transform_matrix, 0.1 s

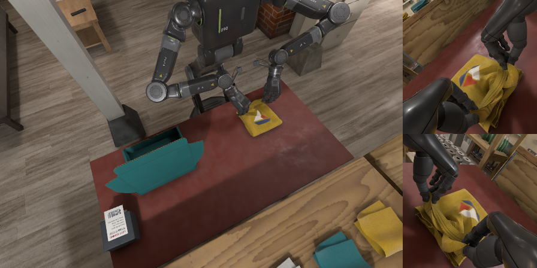R 339 -64 50, -5 11 -99, 90 43 0, 0, tips 14 41 123, 23 52 126, 6 46 124, -12 47 121, -28 49 110. L 339 74 50, -6 -11 -99, -91 42 1, 0, tips 16 -36 125, 22 -51 126, 2 -51 125, -12 -47 122, -28 -48 110. Base. Camera 826 -492 932, -45 17 -88, 44 90 -5
right matrix: -0.425 0.904 -0.052 0.339 0.897 0.428 0.110 -0.064 0.122 0.000 -0.993 0.050; gripper: 0.000; thumb: 0.014 0.041 0.123; index: 0.023 0.052 0.126; middle: 0.006 0.046 0.124; ring: -0.012 0.047 0.121; little: -0.028 0.049 0.110
left matrix: -0.413 -0.909 -0.056 0.339 -0.902 0.417 -0.108 0.074 0.121 0.006 -0.993 0.050; gripper: 0.000; thumb: 0.016 -0.036 0.125; index: 0.022 -0.051 0.126; middle: 0.002 -0.051 0.125; ring: -0.012 -0.047 0.122; little: -0.028 -0.048 0.110
base: 0.000 0.000 0.000

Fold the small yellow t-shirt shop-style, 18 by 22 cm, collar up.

right matrix: -0.426 0.904 -0.043 0.337 0.896 0.428 0.117 -0.065 0.124 0.012 -0.992 0.050; thumb: 0.019 0.073 0.106; index: 0.018 0.029 0.115; middle: 0.005 0.040 0.121; little: -0.028 0.050 0.110
left matrix: -0.415 -0.909 -0.041 0.336 -0.901 0.417 -0.119 0.074 0.125 -0.013 -0.992 0.049; thumb: 0.020 -0.075 0.106; index: 0.018 -0.030 0.116; middle: 0.004 -0.041 0.120; little: -0.028 -0.049 0.109
